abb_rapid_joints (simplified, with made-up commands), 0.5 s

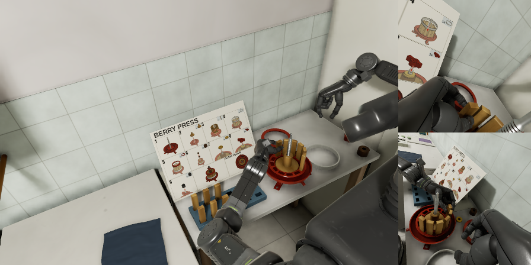R joints 68 81 -60 83 121 -76 -33, 424 -439 231, -19 25 -95, 80 60 0, 12, tips 15 28 124, 15 66 125, 7 44 74, -10 40 66, -21 39 60. L joints 50 -2 -72 67 28 -16 96, 501 -271 115, -11 -93 -34, -99 11 1, 7, tips 15 -32 124, 15 -62 126, 7 -45 63, -10 -43 56, -22 -41 51. Torso joints 318. Base. Camera -66 387 883, 69 -37 -62, -54 -83 -10
T_ROB_R: MoveAbsJ [68.1,80.8,-59.9,83.0,120.6,-75.6,-32.5], v10, fine, tool0;
T_ROB_R: g_MoveTo 12.1;
T_ROB_R: Set_thumb [15.1,28.0,124.3];
T_ROB_R: Set_index [15.1,66.3,125.4];
T_ROB_R: Set_middle [6.6,43.9,73.7];
T_ROB_R: Set_ring [-9.5,40.0,65.8];
T_ROB_R: Set_little [-20.9,39.0,59.7];
T_ROB_L: MoveAbsJ [50.4,-2.0,-71.8,67.3,27.9,-15.9,96.0], v10, fine, tool0;
T_ROB_L: g_MoveTo 6.5;
T_ROB_L: Set_thumb [15.0,-31.9,124.3];
T_ROB_L: Set_index [15.4,-61.6,125.7];
T_ROB_L: Set_middle [6.5,-45.1,63.4];
T_ROB_L: Set_ring [-10.3,-42.7,56.1];
T_ROB_L: Set_little [-21.9,-41.4,51.2];
Set_torso [318.3];
Set_base [0.0,0.0,0.0];

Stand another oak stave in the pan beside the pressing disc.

T_ROB_R: g_MoveTo 11.7;
T_ROB_R: Set_thumb [15.3,27.9,124.3];
T_ROB_R: Set_index [15.4,66.2,125.4];
T_ROB_R: Set_middle [6.6,43.9,73.8];
T_ROB_R: Set_ring [-9.6,39.9,65.4];
T_ROB_R: Set_little [-21.2,38.9,59.6];
T_ROB_L: g_MoveTo 11.8;
T_ROB_L: Set_thumb [15.1,-27.8,124.3];
T_ROB_L: Set_index [15.1,-65.6,125.7];
T_ROB_L: Set_middle [6.6,-43.8,70.8];
T_ROB_L: Set_ring [-10.2,-40.8,64.5];
T_ROB_L: Set_little [-21.5,-39.0,58.4];
Set_base [-0.1,-0.1,0.0];
